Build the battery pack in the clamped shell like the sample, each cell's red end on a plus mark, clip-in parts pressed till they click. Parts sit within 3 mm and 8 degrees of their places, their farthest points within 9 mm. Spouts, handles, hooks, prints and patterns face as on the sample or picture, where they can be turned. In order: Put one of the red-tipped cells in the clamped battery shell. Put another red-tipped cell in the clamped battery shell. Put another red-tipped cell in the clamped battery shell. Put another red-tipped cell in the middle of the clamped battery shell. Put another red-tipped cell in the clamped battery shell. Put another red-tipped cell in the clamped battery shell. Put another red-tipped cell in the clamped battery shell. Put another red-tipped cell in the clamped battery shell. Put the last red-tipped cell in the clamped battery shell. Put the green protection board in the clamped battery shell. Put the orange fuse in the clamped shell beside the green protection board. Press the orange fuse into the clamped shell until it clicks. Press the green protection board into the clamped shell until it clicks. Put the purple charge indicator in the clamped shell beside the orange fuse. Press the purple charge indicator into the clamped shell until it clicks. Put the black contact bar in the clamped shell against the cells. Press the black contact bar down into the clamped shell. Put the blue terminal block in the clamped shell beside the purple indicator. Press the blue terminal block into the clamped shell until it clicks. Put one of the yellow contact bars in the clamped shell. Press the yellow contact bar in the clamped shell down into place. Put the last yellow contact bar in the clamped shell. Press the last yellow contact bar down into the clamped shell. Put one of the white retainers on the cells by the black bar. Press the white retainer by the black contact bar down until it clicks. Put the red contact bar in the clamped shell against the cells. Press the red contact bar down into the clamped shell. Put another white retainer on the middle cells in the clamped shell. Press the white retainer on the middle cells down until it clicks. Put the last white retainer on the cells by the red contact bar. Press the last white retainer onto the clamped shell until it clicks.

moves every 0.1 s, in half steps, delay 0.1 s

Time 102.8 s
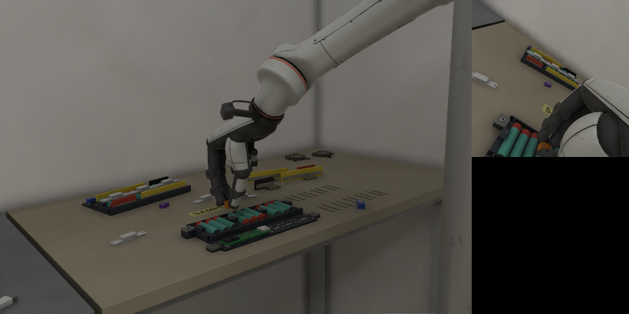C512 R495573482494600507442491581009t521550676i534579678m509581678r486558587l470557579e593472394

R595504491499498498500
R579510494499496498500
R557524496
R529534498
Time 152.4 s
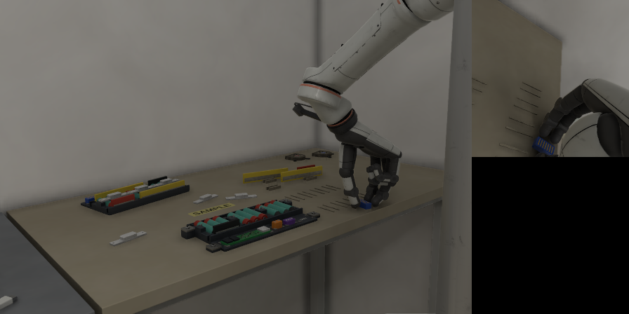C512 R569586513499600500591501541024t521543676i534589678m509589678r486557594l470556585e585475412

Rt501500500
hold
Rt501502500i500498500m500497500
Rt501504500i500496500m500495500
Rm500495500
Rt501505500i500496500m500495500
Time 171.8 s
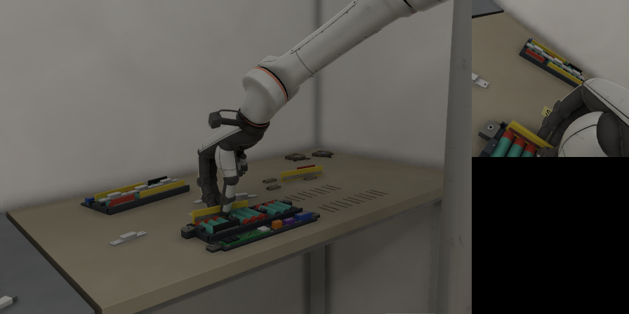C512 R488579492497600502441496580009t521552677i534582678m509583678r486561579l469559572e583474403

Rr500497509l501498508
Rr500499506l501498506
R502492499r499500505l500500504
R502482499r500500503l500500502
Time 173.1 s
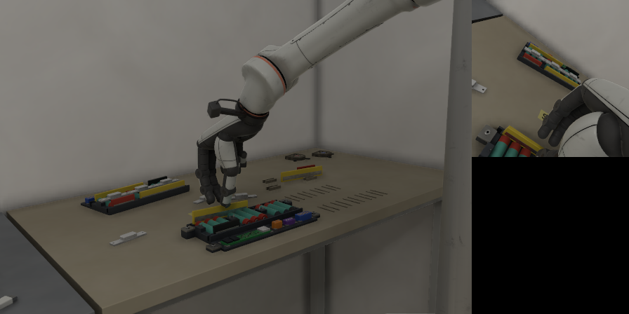C512 R488575492498600502440497580011t521551677i534583678m509583678r486557594l469555585e584474402

R493498498t500505500i500494500m500494500
Rt500503500i500496500m500498500
R501500498t501509497i499495498m499495498r500500499l501501499
R504508499500500500500t502521492i498490496m499490495r500500496l501501496
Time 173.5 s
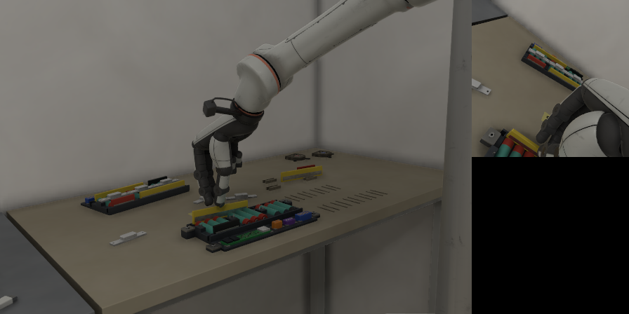C512 R486575491499600501439498579000t521558677i534575679m509575678r486557594l469555585e583474403

R504518501t504531487i496485494m498484492
R507524502t503523490i497488495m499488494r500500496l501501496
R509528502t503519492i498491496m499491495r500500496l501501496
R508536500t502514495i499493497m500493497r500500496
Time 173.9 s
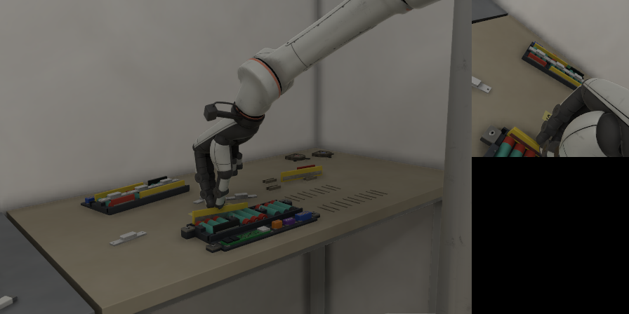C512 R486577492498600501439498579000t521563675i533573678m508572677r486557590l470556581e582474404

R508536498t501511497i499495498m500495498r500501496l500500497
R508544498t501506498i499496499m500497499l500500499
R508548498t501502499i499498499m500498499r499501500l500500501
R508550498r499501502l500500502
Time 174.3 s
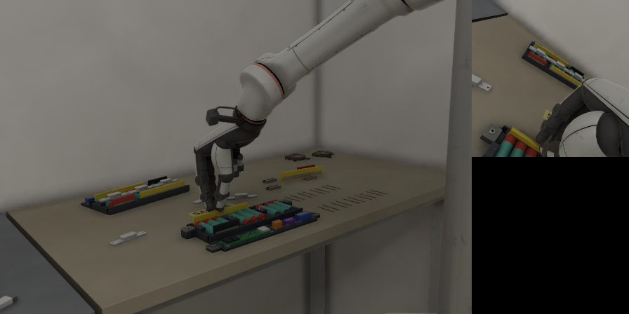C512 R486578492497600502439497579000t521563675i534574678m508574678r486558585l470557577e582474404

R508546500i499497499r500500503l500499503
R509524502
R509502504r500500502
R508488506t500502500
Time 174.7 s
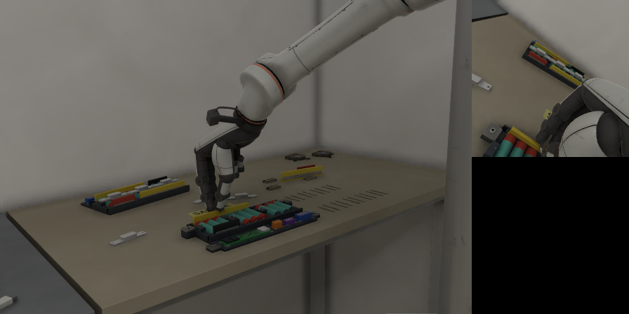C512 R487578492498600502439497579000t522563675i534575678m508574678r486558588l469556580e582474404

R508478506
R505478503500500500500t500506499i499497499m500497499
Rt501507498r500500499
Ri499496498m500496498
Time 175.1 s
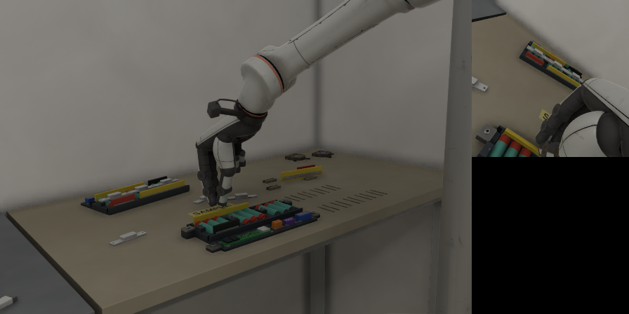C512 R488575493499600501439499579000t521561676i534574678m508573677r486558589l469556580e583474403

Rt501508497m500495498l501501499
R502498499
R504496505t500501499i499501500m500501499r500500501l501500501
R508492512t500489501i500510501m500511500r500500503l500500502
R520492532500502500500t500481501i501513501m500518501l500498504
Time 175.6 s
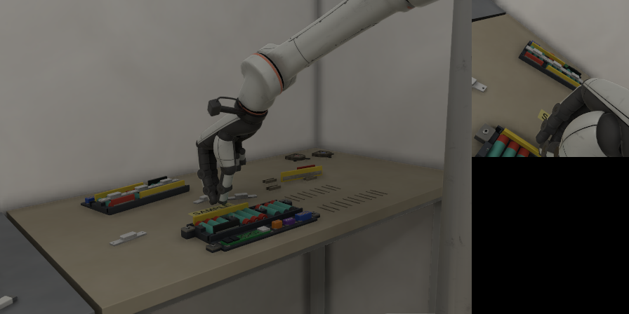C512 R488575494499600501439499579000t522561675i534575678m509575677r486558589l470557580e583474403

R532492553500504500500t500482501i500514500m500515501r500500503
R542494573500504500500r500500503l500500502
R547498582500504500500l500500502
R550500587500506500500r500499502
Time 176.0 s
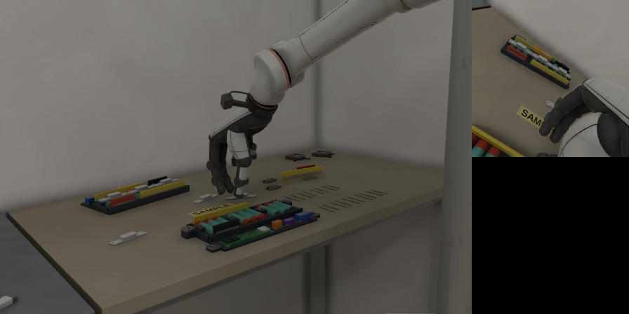C512 R495573506499600500441499580027t522543676i534590678m509591678r486558593l469555584e582475407

R550498587502506501500
R550498585502506501500
R550498587502506499500
R551498589502506499500
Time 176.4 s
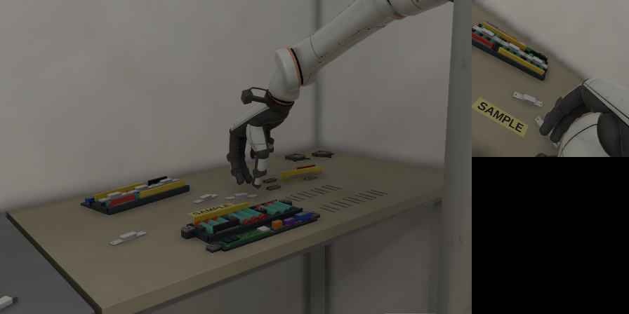C512 R506574526499600500444499583028t522542676i534591678m509591678r486557594l469555585e581477415

R550498587502506499500
R550498585502506499500
R550498587502506499500
R550498585502506499500
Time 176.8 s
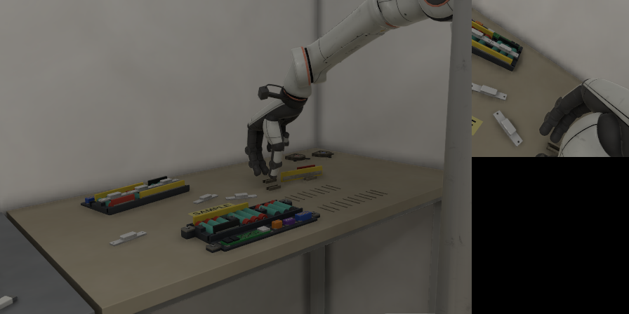C512 R517574545499600500448500585028t522542676i534591678m509591678r486557594l469555585e580481427

R550498587502506501500
R548500586502506501500
R549504584504506499500
R542510573504506499500
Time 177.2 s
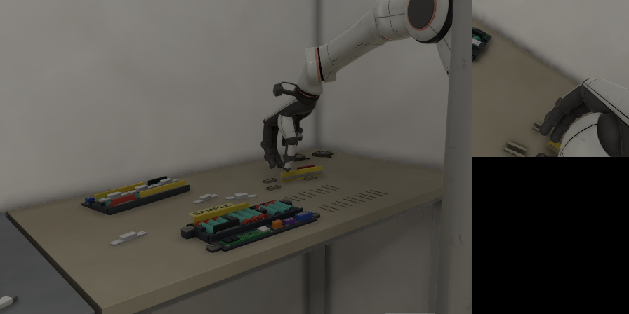C512 R528574565499600500451500587028t522542676i534591678m509591678r486557594l469555585e580489440

R537514562
R524512539
R511504518502502501500
R503496503
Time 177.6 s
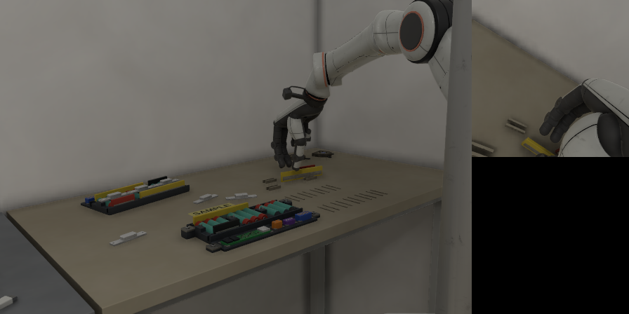C512 R535577576499600500453499588028t522542676i534591678m509591678r486557594l469555585e581496450

R502496499
hold
hold
R501508498t500504500i500496500m500495500
R501516498499500498500
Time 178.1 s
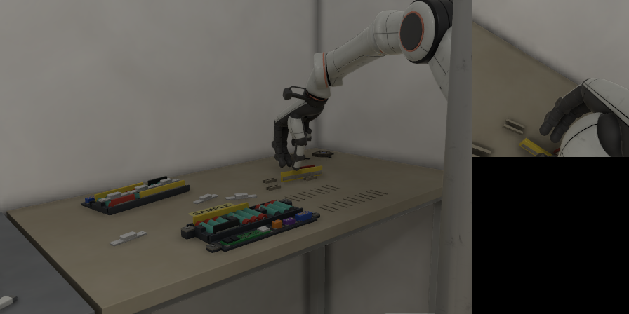C512 R535577577499600501454499589028t522542676i534591678m509591678r486557594l469555585e581496450

R501520498t500504500i500496500m500494500
R501518498t500504500i500496500m500494500
R501516498i500496500m500494500
R502510499t499503500i500495500m500494499
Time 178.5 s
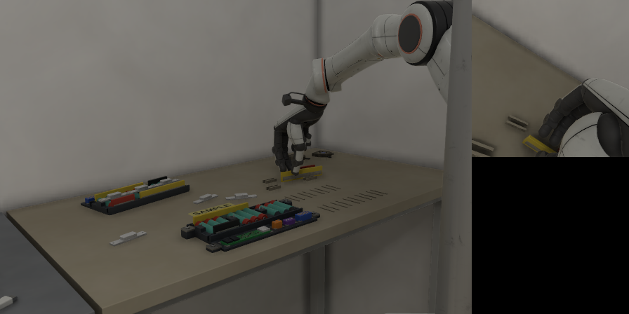C512 R535581577500600500454500589017t522547676i534586678m509584678r486557594l469555585e580497451

R502502499t499504500i500495500m500494499
Ri500495500m500495500
Rt500504500i500495500m500496500
Rt500499500i500495500m500501500
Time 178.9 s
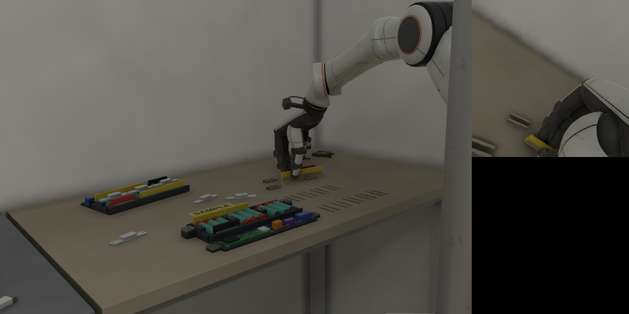C512 R535583577500600501454499589006t521551677i534580678m509577678r486557594l469555585e580497451

R501498498t500499500i500495500
Rt500504499i500499499m500498499r500500499l501501499
R501490498t501510498i499499499m500495499r500500496l501501497
R501480498l501501496
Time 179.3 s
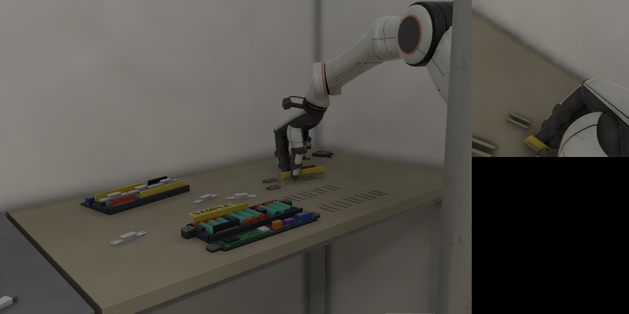C512 R535583577500600501454499589005t521550677i534576678m509577678r486557594l470555585e580497451

R501458498i499497499m500495498r500500496l501501496
R501442496r500500496l501501496
R497446484r500500496
R492462467r500501496l500501497
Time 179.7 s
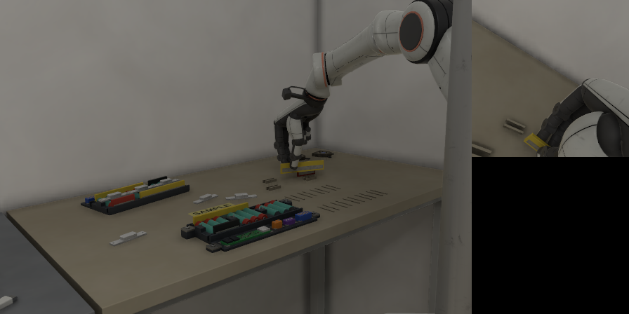C512 R535575577500600501454499589002t521553677i534577678m509576678r486557589l470557580e581496450

R487478439500496500500r500501496l500501497
R480492416
R473498402500494500500r499501496l500501497
R474498397500494500500
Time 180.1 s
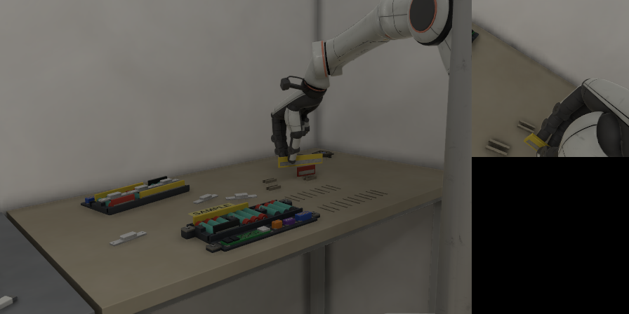C512 R532570565499600501452499588002t521553677i534577678m509576678r487558584l470558576e581488440

R474498397498494501500m499495498r499501497l500501497
R474498395498494499500
R474498395498494499500r500502499
R474498395498494501500
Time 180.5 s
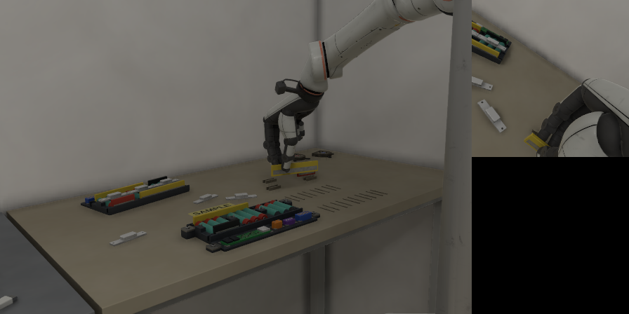C512 R525570542500600502448498586002t521553677i534577678m509576678r486558580l469559573e584479423

R474498397498494501500
R474498395498494499500t500507498r499502499
R472496398496494499500
R472498398496494499500
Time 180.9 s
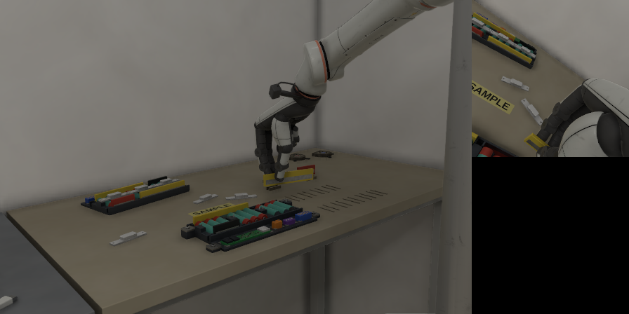C512 R519570520500600503445498583002t521553677i534577678m509575678r486560580l469559572e588474407

R475498399498494501500
R474498397498494501500
R475498405498494499500
R478502417496494499500
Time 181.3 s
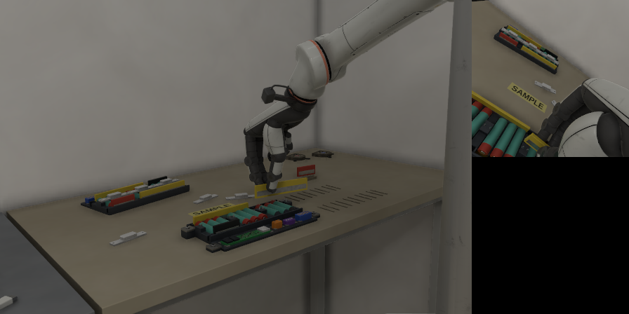C512 R512570497499600502441498581002t521553677i534577678m509575678r485561579l469559572e594472394

R485512440
R492522465498498501500
R496522487
R499514496
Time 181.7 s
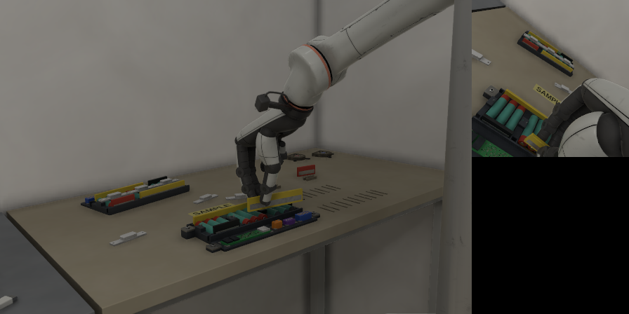C512 R508573484500600502439498579002t521553677i534577678m509575678r485561579l469559572e598472389

hold
R502500499
hold
hold
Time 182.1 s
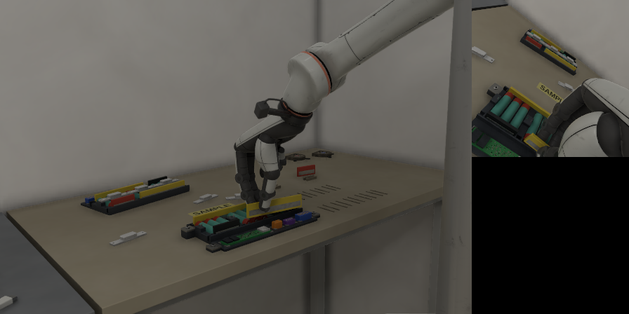C512 R508575483499600501439499579002t521553677i534577678m509575678r485561579l469559572e598472389

hold
R502504499506494498500
R502510499510488499500
R501512498508490500500
R500508500
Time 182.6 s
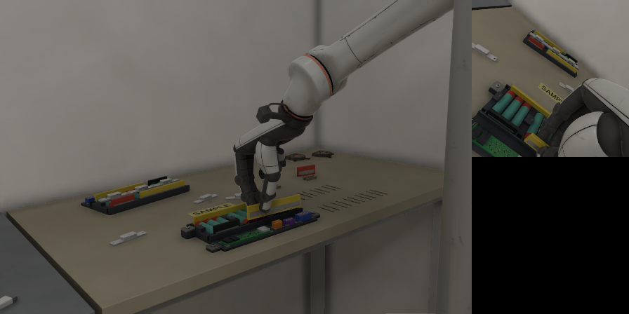C512 R508577483500600505436497576002t521553677i534577678m509575678r485561579l469559572e598472389

R499504502
R497502505
R497498505
R499498504
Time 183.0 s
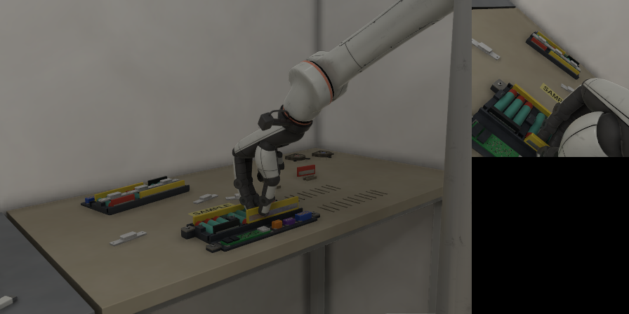C512 R507578484500600506434496575002t521553677i534577678m509575678r485561579l469559572e597472390

R501502502
R502506501
R502504499
R502502499
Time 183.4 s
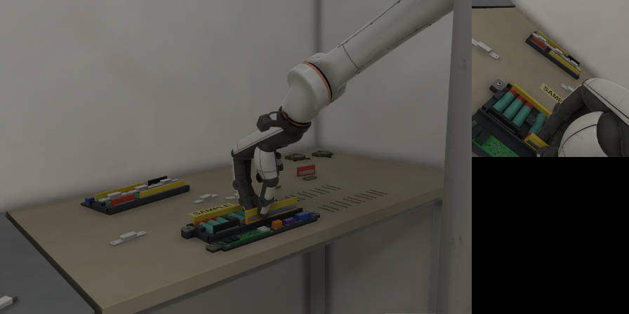C512 R507579485500600506434495575002t521553677i534577678m509575678r485561579l469559572e596472391

R502502499
hold
hold
Rt499507498i500497499m500495497
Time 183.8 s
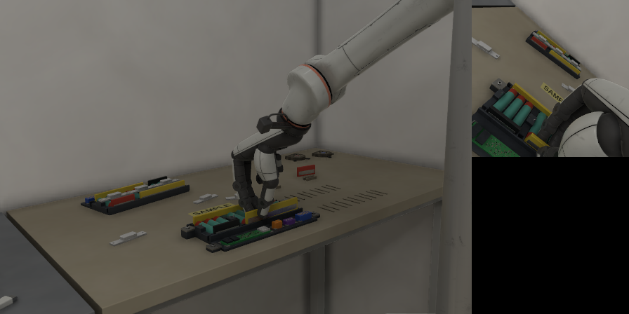C512 R507579485500600506434495575002t521553677i534577678m509575678r485561579l469559572e596472391

hold
hold
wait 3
R502500499t500503499i499499500m499497499
Rt501500500i500499500m500499500
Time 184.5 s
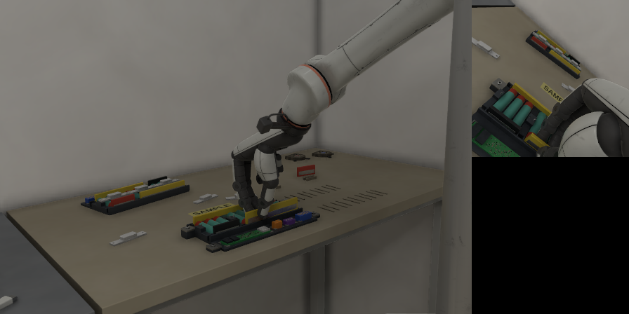C512 R507579485500600506434495575002t521553677i534577678m509575678r485561579l469559572e596472391

Rt500499500i500501500m500501500
Rt500499500i500502500m500502500
Rt500498500i500503500m500503500
Rt500497500i500503500m500503500
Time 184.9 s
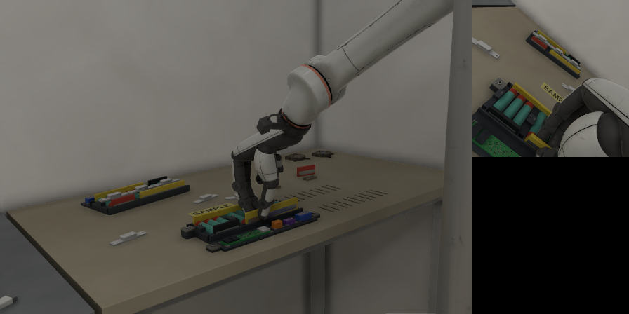C512 R507580485500600506434495575006t522551677i534579678m509577678r485561579l469559572e596472391

Rt500496500i500505500m500507500r500497504l501498504
Rt500499500r501496505l500498504
Rm500504500r500498508l501497508
Rr500499505l500499505
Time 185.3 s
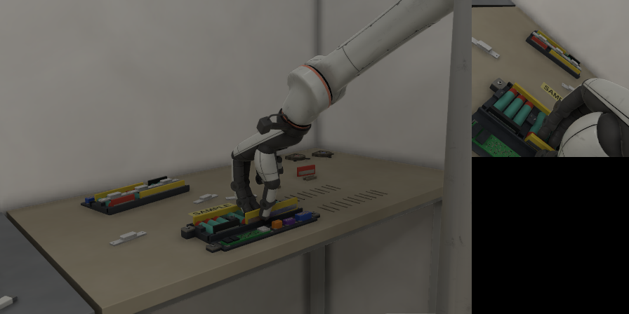C512 R507580485500600506434495575015t521548677i534584678m509584678r486558584l469557576e596472391

R502492499r500500504l501500505
R502482499r500500503l501500502
R502476499r500500503l501500502
R502478499r500500503l500500502
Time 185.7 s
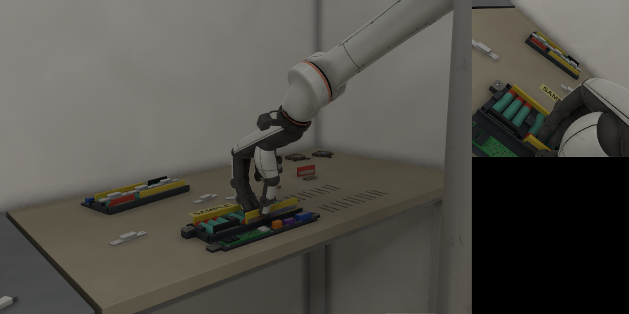C512 R507578485500600506434495575014t522548677i534584678m509584678r486558590l470556582e597472391

R502486499r500500503l500500502
R502494499
Rl501499501
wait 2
R502494499t500506500i500494500m500495500
